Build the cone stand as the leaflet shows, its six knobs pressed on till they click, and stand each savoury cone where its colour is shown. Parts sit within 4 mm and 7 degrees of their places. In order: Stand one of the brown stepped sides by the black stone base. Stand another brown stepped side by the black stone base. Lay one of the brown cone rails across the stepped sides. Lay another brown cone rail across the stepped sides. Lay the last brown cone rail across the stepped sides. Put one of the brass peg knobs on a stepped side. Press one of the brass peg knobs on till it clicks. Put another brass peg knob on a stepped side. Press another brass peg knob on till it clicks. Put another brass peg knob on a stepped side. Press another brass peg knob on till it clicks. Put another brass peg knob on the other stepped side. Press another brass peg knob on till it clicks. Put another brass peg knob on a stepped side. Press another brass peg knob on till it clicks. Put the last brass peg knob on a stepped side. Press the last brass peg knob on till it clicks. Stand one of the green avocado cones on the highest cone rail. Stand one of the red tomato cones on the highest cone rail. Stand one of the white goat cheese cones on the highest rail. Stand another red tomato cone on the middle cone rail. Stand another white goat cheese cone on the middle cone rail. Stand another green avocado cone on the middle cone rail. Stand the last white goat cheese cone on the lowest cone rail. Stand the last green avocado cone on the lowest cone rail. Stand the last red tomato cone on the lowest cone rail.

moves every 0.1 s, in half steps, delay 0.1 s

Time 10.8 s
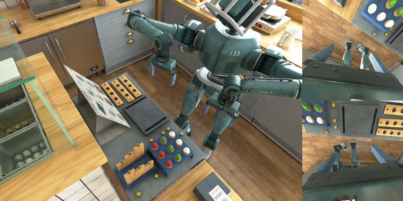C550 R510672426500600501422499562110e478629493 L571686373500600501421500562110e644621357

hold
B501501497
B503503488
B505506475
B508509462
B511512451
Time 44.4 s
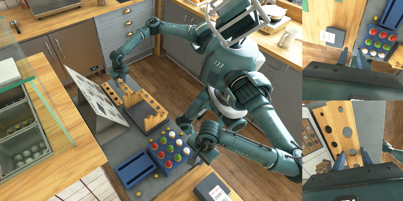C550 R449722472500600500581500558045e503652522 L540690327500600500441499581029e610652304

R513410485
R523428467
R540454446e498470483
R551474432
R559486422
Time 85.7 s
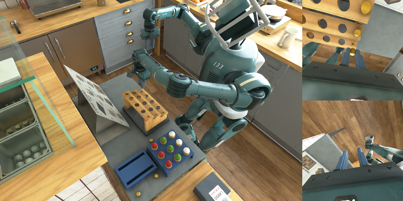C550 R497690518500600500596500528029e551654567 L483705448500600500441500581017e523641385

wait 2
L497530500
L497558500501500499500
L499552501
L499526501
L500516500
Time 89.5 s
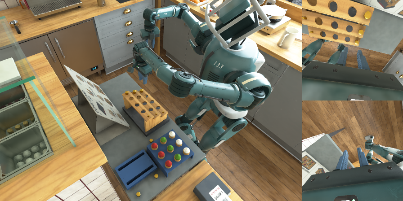C550 R497690518500600500596500528029e551653567 L486690444500600500441500581029e525633380

L509468439497534503500
L509502420497546506500
L509524408497554506500e518506406
L509532403497556506500e524510403
L512536400497558506500
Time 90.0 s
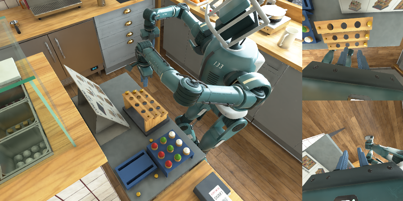C550 R497690518500600500596500528029e551654567 L488683427495600499473499596029e529629363

L512536400498558507500
L511536401501558507500
L512536403500558506500
L512536403500560506500e556534414
L514536404501558507500e563528421
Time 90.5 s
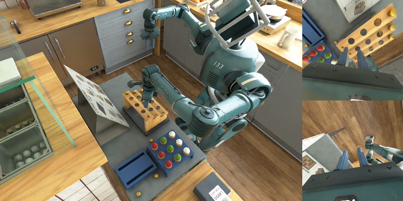C550 R497690518500600500596500528029e551654567 L491693400489599504527500596029e539637336

L514544410503554506500
L510556421503548503500
L507576446501534501500
L505592470500518503500
L502600487499508501500
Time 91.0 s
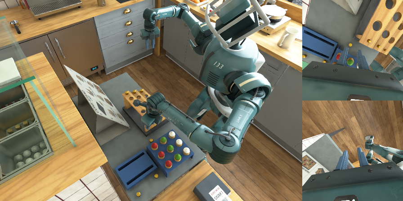C550 R497690518500600500596500528029e551654567 L494707378488599512567499574029e554648319

L500596497e493538501
L500576500500500500500e491526505
L500552500
L500526500
hold
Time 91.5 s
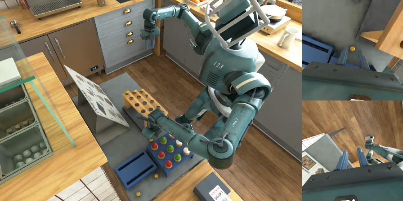C550 R497690518500600500596500528029e551654567 L494730377488599512569500572029e553657319

hold
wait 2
L501522501
L503544503
L501546501
L500534500
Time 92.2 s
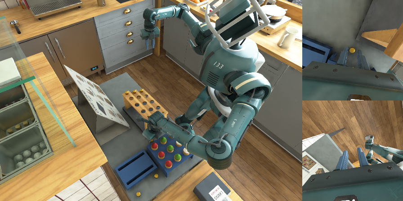C550 R497690518500600500596500528029e551654567 L495735377488599512569500572029e552660319

L500520500
hold
hold
hold
L500500500500500500471
hold
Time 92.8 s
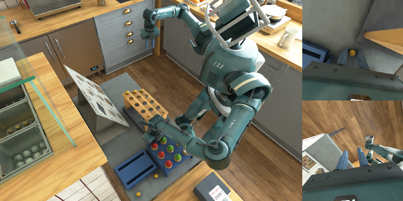C550 R497690518500600500596500528029e551654567 L494740377487598512569500572029e552662320

hold
hold
hold
hold
L500488500
L500466500
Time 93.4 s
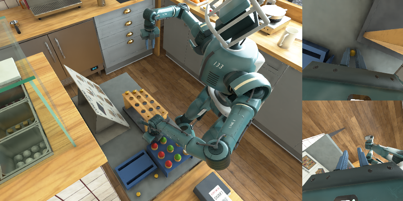C550 R497690518500600500596500528029e551654567 L494740377487598512569500572017e552662320

L500440500
Re501500501 L500416500e507458493
Re501500501 L500404500e509452495
L501400501e507458496
L505406509500492500500e506458500
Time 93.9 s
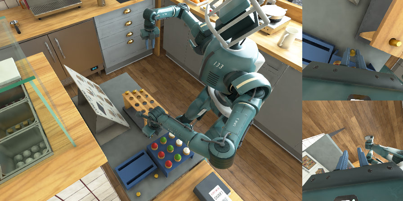C550 R497690518500600500596500528029e551654567 L494722377487598512569500572017e554654318

Re497500500 L512414522500478500500
L522430540501462499500
L530450557500446500500
L537472567500436500500
L538478572500432500500
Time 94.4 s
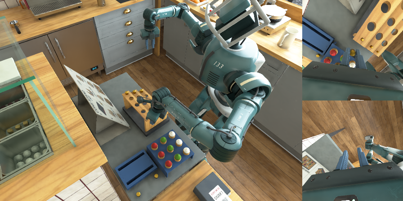C550 R497690518500600500596500528029e551653567 L499702385485598508547500588017e552643320

L538482569501432499500
L538484566503436500500
L534498559503442500500
L528520550500450500500
L520536536500464500500e471500539
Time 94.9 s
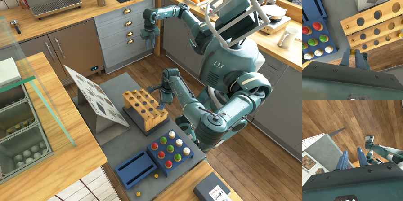C550 R497690518500600500596500528029e551653567 L509698403483598498490500599017e542636333

L511540517503482500500
L503530506503494500500
L501516501
hold
R500500500
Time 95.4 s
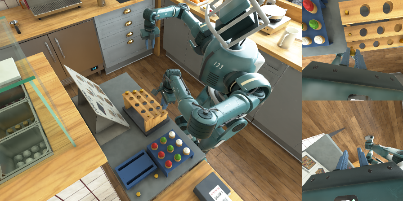C550 R497690518500600500596500528029e551654567 L512706408483599496473500596017e537638338

hold
hold
L499528499
L500552497499500499500
L501546499
L500526500
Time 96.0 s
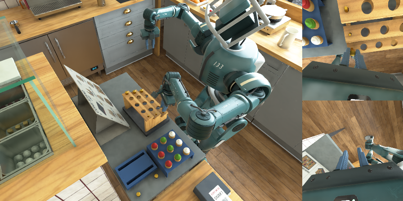C550 R497690518500600500596500528029e551654567 L512711408484599495473500596017e536641338

L500516500
L500514500
L501510501
L501504501
hold
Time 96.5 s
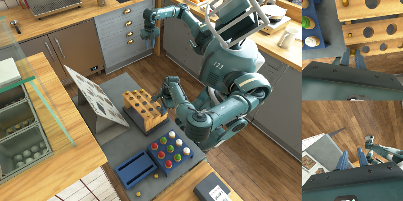C550 R497690518500600500596500528029e551654567 L512716408484599495473500596017e535644339

hold
L501500501500500500512
hold
L500500500
hold
L499490499
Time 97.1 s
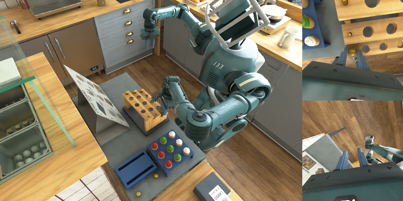C550 R497690518500600500596500528029e551654567 L512716408484599495473501596029e535644339

L500472500
L503470494502500496500
L507486487505500487500e513492482
L508500482506500480500
L509504480506500478500
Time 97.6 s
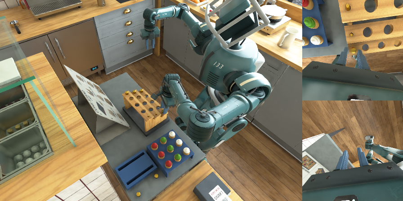C550 R497690518500600500596500528029e551654567 L513712407488599496473500596029e537642337

L507508485505500482500
L503512492
L501512499
hold
L500506500
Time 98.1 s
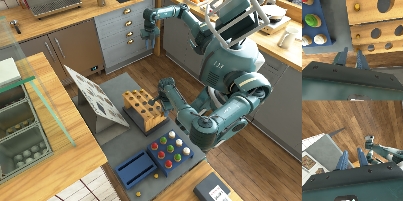C550 R497690518500600500596500528029e551653567 L514714403500600500473500596029e539645334

hold
hold
L500516500
L500526500
L501526499
L503526497
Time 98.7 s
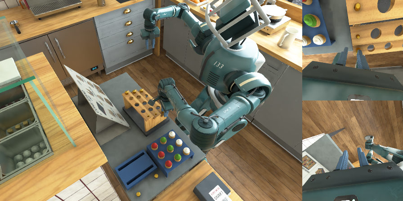C550 R497689518500600500596500528029e551653567 L514714404499600501473499596028e539645333

hold
hold
L504502496
L504476496
L500440497
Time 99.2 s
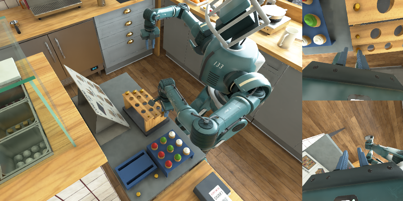C550 R497690518500600500596500528029e551654567 L514713403500600501473499596029e539645333

L499418493499502501500
L494432467500508500500e527466479
L490460440499516499500
L486492422499520499500
L484514413500522500500
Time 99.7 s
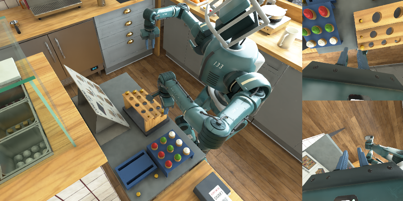C550 R497690518500600500596500528029e551654567 L513698394500600500481500598029e545638328

L483526406500524500500
L483530401499526499500
L483530401499528499500e552518462
L483530403499528501500
L483530403499526501500
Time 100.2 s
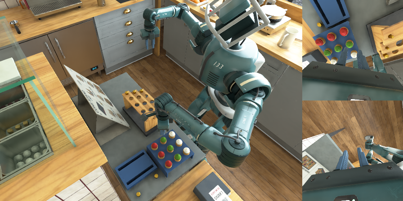C550 R497690518500600500596500528029e551654567 L508705369500600500505500600029e559645316

L484530402499526499500
L481530402500526500500
L483530403499526501500
L483534406499526501500
L484540413500524500500e516508493
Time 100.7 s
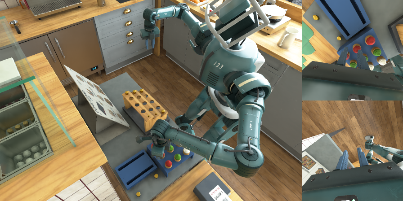C550 R497690518500600500596500528029e551654567 L503714342500600500529500596029e570650309

L488556432499518499500
L491568453497512500500
L495564477499508501500
L497548494
L500524500
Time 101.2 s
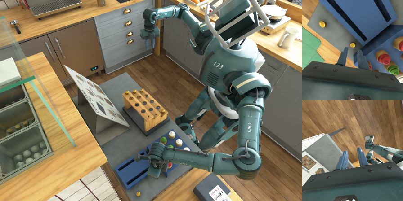C550 R497690518500600500596500528029e551654567 L500729329500600500541500591029e571655309

L500508500
L500500500
hold
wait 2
L497522503
L494544503
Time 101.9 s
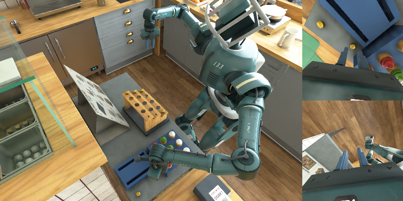C550 R497690518500600500596500528029e551654567 L500731329499600500541500591029e571656309

L499546501
L500534500
L500520500
hold
hold
